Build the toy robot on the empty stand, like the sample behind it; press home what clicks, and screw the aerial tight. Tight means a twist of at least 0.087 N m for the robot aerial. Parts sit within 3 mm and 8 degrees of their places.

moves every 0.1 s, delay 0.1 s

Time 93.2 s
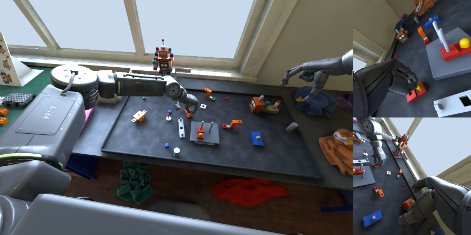C552 R589563332500600500463500593069t513499605i520580605m506580605r492534555l482533550e623537244 L515622359501600501404501472000t512464603i520453606m505453605r492466556l482467550e431552321

R439529523502503501500 L497498498t500529503
R430538526502503501500 L496495498i500499500m500499500
R426545527502503501500e481497552 L495490499t501518499i500494500m500495500
R425549527503503501500 L492482499500498499500t501511497i500489500m500489500e492486499
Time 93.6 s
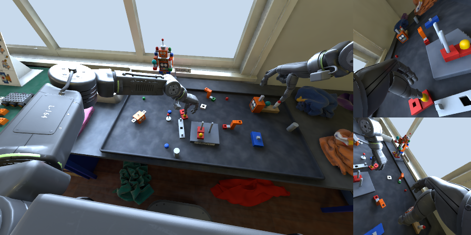C552 R572572338499600501466498594069t513499605i520580605m505580605r492534555l482533550e620536255 L514621358500600500404500472028t512492607i520451606m505451605r492466556l482467550e430551320

R425551526503503501500 L481470498500496500500t501497498i500486500m500486500
R426553526503503501500 L466459496500493500500t500490499
R427554527503503501500e458515563 L451449496500490500500t500488500
R427556527503503501500 L439444495500487500500
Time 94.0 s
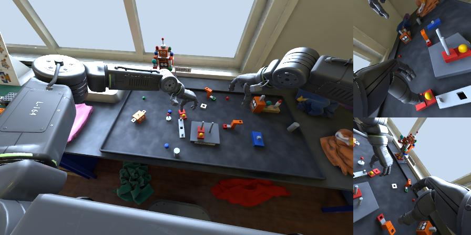C552 R550587347499600503469496595069t513499605i520580605m505580605r492534555l482533550e610538274 L508611358500600501405500468040t513491605i520438606m505437605r492466556l482467550e421541318

R428558527503503501500 L432442495499485500500
R430560526503503501500 L428442494499484500500e439471463
R436558524503503501500 L427443494499484500500e442476459
R443555521503502501500 L426444494499484500500e446481456
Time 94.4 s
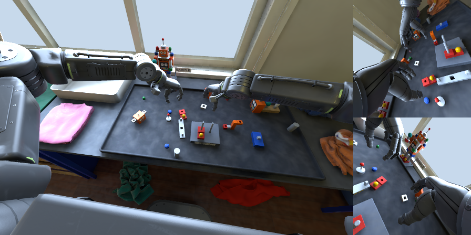C552 R528605356498600505472494596069t513499605i520580605m505580605r492534555l482533550e595547290 L488595357500600501411501453036t513485605i520437606m505436605r492466556l482467550e403532307

R456547515503502501500 L425446494499484500500e449488453
R469538511 L424447494499484501500
R482526506 L423448494499484501500
R491516503 L422450494499483501500
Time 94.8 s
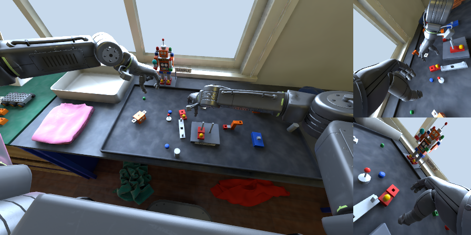C552 R515619361498600507474492596069t513499605i520580605m505580605r492534555l482533550e584556297 L466578356501600501421501439036t513485605i520437606m505436605r492466556l482467550e387530293

R496508501 L425455494499484501500
R499504500 L431462495500485500500
L444474495500488501500
L458485496500490501500
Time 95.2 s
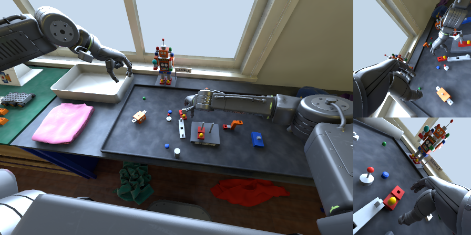C552 R513622362498600508474492596069t513499605i520580605m505580605r492534555l482533550e582558297 L443565355501600500432501427036t513485605i520437606m505436605r492466556l482467550e378533280

L472494497
L484498498
L492499499
L497500499500499500500
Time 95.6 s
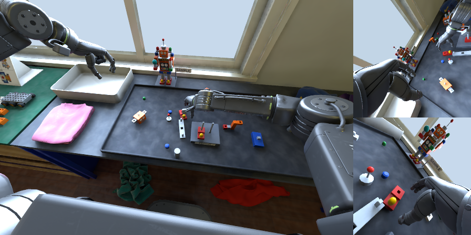C552 R513623362498600508475492596069t513499605i520580605m505580605r492534555l482533550e582558297 L434563354500600500437500422036t513485605i520437606m505436605r492466556l482467550e376534277

hold
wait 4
R502499500 L502499499
hold
hold
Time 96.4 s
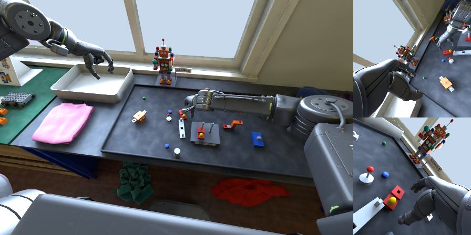C552 R513623362498600508475492596069t513499605i520580605m505580605r492534555l482533550e582558297 L433563355500600500438500422036t513485605i520437606m505436605r492466556l482467550e376535277

L502499498
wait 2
L501499499
hold
R497498498500501500500
R491496496
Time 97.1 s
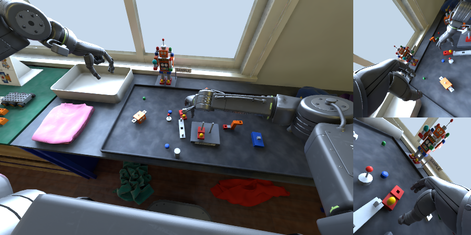C552 R514623362498600508475491596069t513499605i520580605m505580605r492534555l482533550e582558297 L434563354500600500438500422036t513485605i520437606m505436605r492466556l482467550e376535277

R483496494500502500500
R476497492501503500500
R478503492501503500500
R485510494
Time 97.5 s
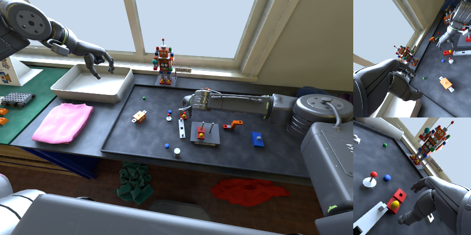C552 R508622361498600508477491597069t513499605i520580605m505580605r492534555l482533550e578559299 L434563354500600500438500422036t513485605i520437606m505436605r492466556l482467550e376534277

R492515496
R498517498e493508501
R500513498
R500509499t500501500i500498500m500498500
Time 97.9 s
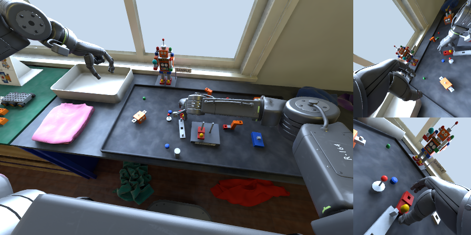C552 R506626360498600509478491597069t513499605i520580605m505580605r492534555l482533550e576562299 L434563354500600500438500422036t513485605i520437606m505436605r492466556l482467550e376534277

R500505499t500507500i500492500m500492500
Rt500512500i500488500m500488500
Rt500508500i500494500m500493500
Rt500505500i500498500m500498500l500500499
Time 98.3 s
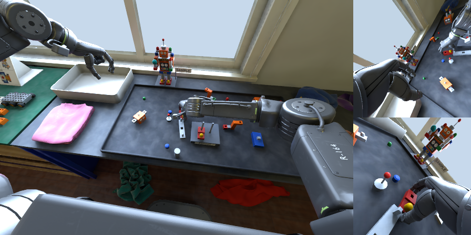C552 R505628360498600509478491597054t513505605i520572605m505572605r492534555l482533550e576562299 L434563354500600500438500422036t513485605i520437606m505436605r492466556l482467550e376535277

Rt500512500i499496500m500496500r500500498l500500498
R501499499t501519499i499492500m500492499
R501492499i499491500r500500497l501500498
R501483498t501518498i500489499m500490498l501500498
R505465494500502500500t501518498r500500498
R511447488500504500500r500500498l500500498
